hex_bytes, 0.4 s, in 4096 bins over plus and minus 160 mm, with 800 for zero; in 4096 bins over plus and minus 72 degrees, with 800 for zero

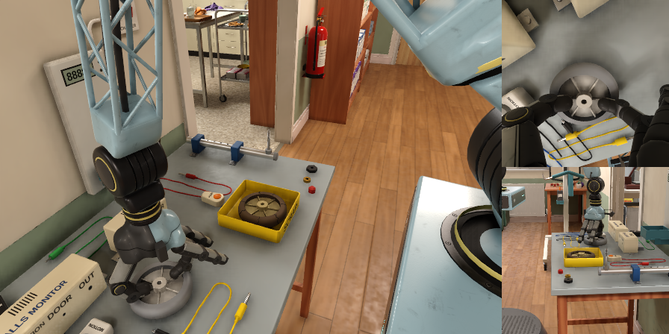R -185 533 424, 0 100 0, 80 0 59, 40, tips 0 -33 158, 30 125 157, 0 31 160, -30 125 157. Camera 563, -1 53 85, 100 2 0

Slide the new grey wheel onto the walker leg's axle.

801801800800800800CED8008507FA8008008008007BC7FD800800800
